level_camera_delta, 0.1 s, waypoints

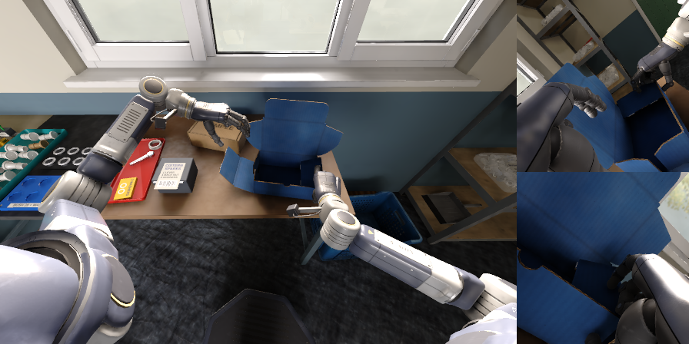R 193 520 372, 7 86 51, 11 -51 85, 37, tips 15 14 114, 15 87 113, 6 44 68, -10 41 62, -21 40 56. L -79 379 456, 47 88 -1, -88 47 3, 83, tips 15 2 125, 23 -96 126, 7 -96 125, -10 -40 66, -21 -39 59. Base. Head 10 50. Camera 574, 0 77 64, 100 0 0

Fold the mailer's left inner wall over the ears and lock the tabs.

R502507500499502500486t500502500i500491501m500500502r500500500l500500500 L471531512500499500474t500485500i500515500m500516500r500500500l500500500 B500500500 E500500
